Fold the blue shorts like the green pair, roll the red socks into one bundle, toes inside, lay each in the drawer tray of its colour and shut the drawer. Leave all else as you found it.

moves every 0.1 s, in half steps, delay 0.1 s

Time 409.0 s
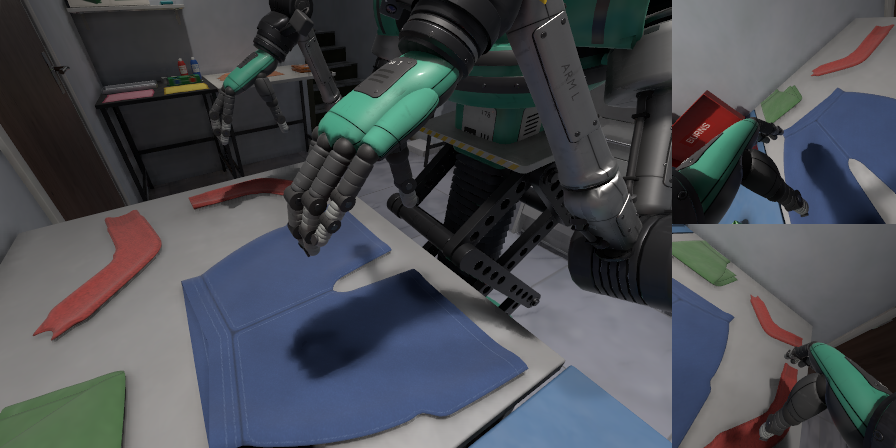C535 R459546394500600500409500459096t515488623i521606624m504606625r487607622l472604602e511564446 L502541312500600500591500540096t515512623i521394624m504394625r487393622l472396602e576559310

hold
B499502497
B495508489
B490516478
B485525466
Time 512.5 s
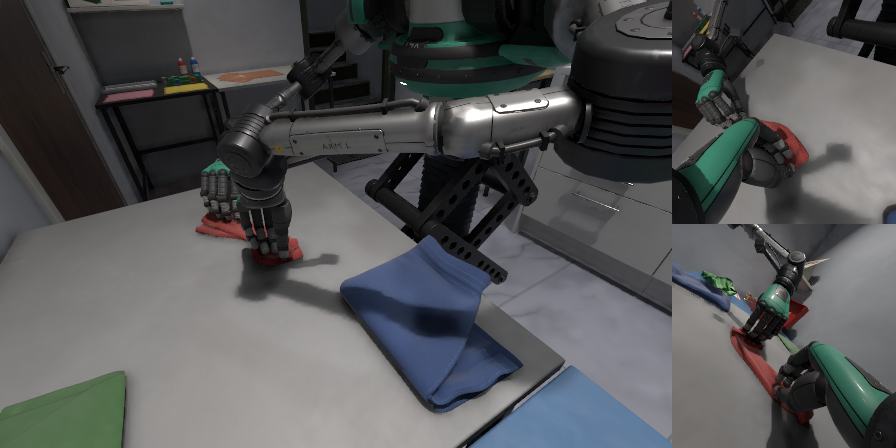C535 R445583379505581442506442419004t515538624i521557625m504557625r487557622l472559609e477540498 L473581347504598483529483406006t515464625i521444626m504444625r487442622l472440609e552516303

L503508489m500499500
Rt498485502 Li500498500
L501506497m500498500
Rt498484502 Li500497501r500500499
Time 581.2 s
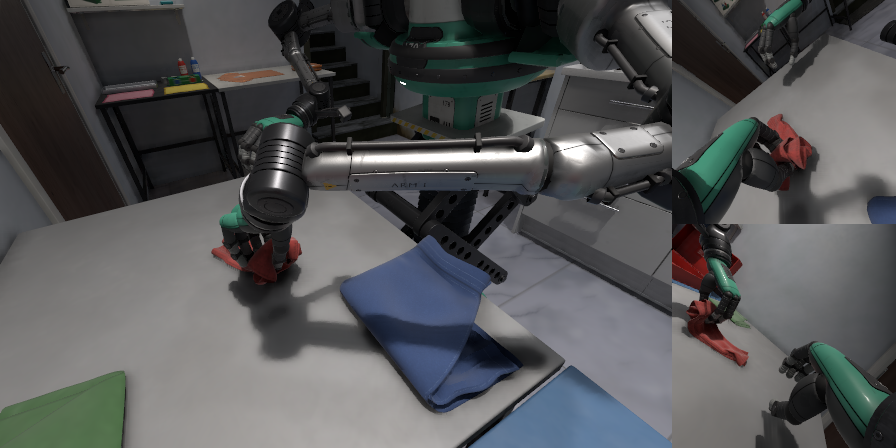C535 R458568398462582457446442439041t514519624i521574625m504574625r487575622l473577610e467507508 L472574336495600507558509419007t516462623i520439626m504441625r487447622l472445609e568522301

L496462506511500509500t501482493i500515495m501507497
L496464506511500507500t501483494i500514495
L496464506511500507500t501484494e507490496
L496464506511500509500m500506498
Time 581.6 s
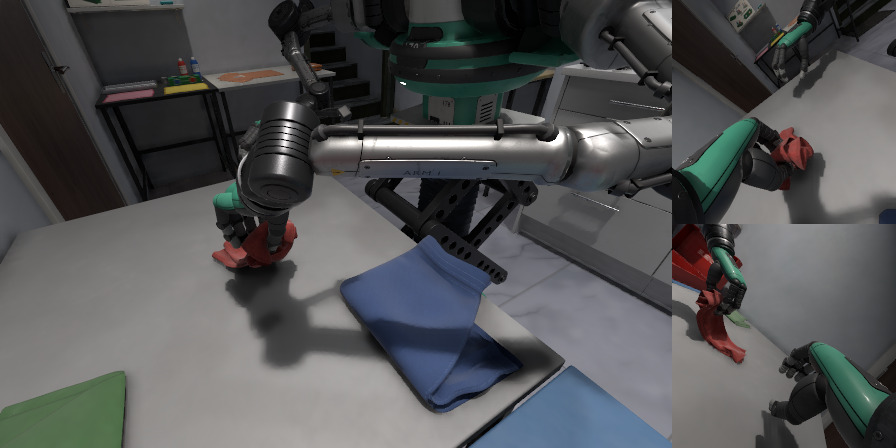C535 R459568398462582457446442439041t514519624i521574625m504574625r487575622l473577610e467507508 L471566337490598515557518420007t516462623i521439626m504441625r487447622l472446609e570521301

L497464505511500509500t501485495i500513496
L497464505513500508500
L497464505513500508500
L497464503513500508500t500486495r500501499l500501500
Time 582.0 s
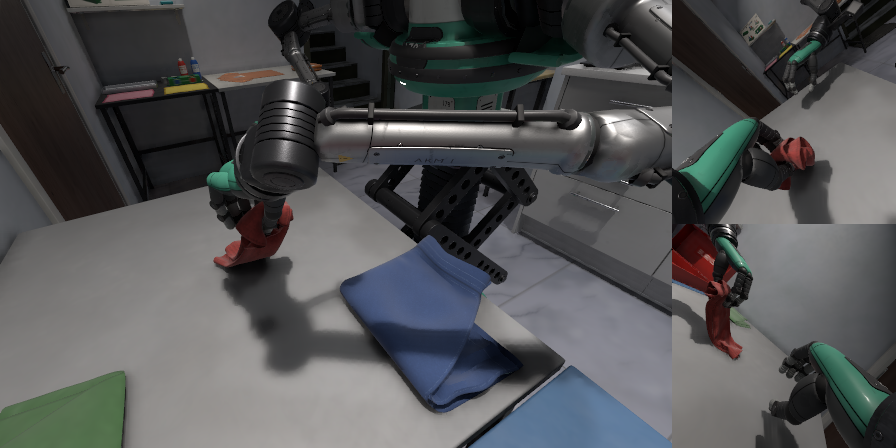C535 R459568398462582457446442439041t514519624i521574625m504574625r487575622l473577610e467507508 L470559339484596523556528422008t517462624i522440627m504441626r487447622l472446609e572520300

L497466503513500508500t500487496i499512496
L499468503511500509500t500488496
L499472503511500507500t500489496i499511496
L501478502508500506500m500505498
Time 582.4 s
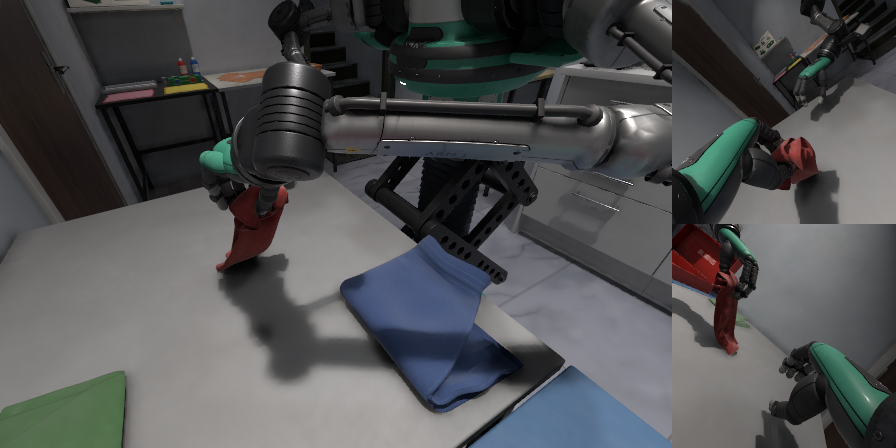C535 R458568398462582457446442439041t514519624i521574625m504574625r487575622l473577610e467507508 L469553340479593530554537424008t516463624i522440626m504441626r487448621l472446609e573520300

L501484502506500504500t500490497i499510497
L500490500t500489497i499510497
Lt500488496
L498498501502500499500t500489496r500501500
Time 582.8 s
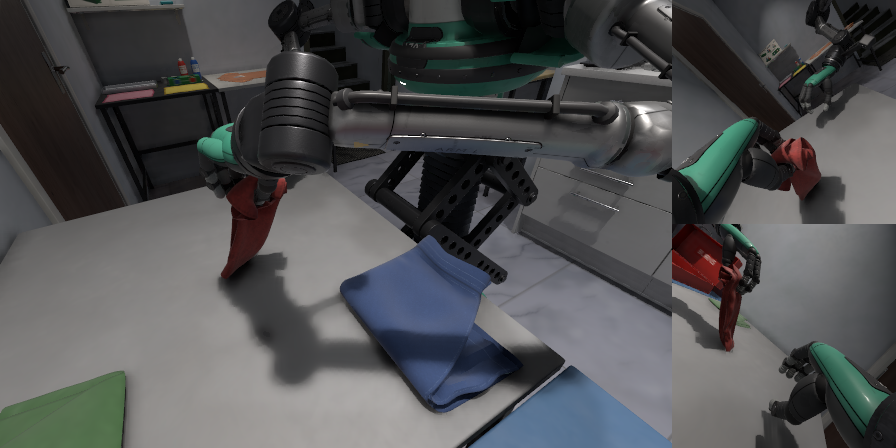C535 R459568398462582457446442439041t514519624i521574625m504574625r487575622l473577610e467507508 L469549340476591534553542426008t516463624i521440626m503441626r487448621l472447609e574520300

Lt500490497
Li499509497
hold
Lt500490497
hold
Lt500491497
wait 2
L499498503501500502500
L496494508
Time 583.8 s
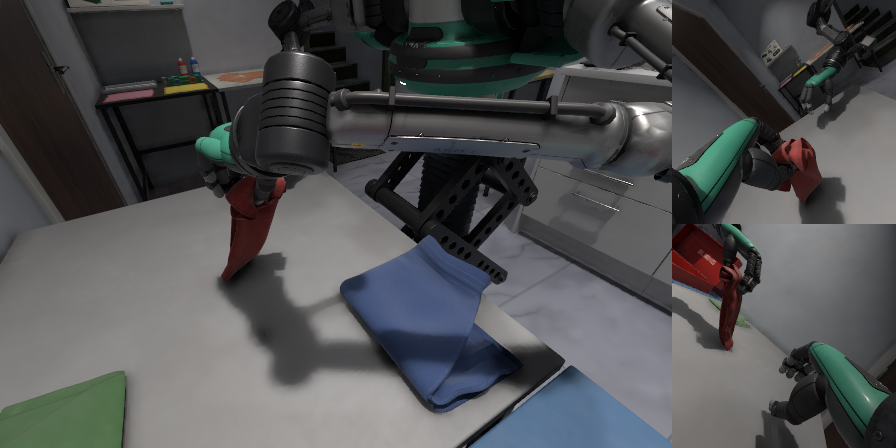C535 R459568398462582457446442439041t514519624i521574625m504574625r487575622l473577610e467507508 L469549340476591534553542426008t516464624i521441626m503442626r487449621l472447609e574520300

L494492513503500503500t500490497
L490490514506500504500
L488494516508500504500
L485496520506500504500
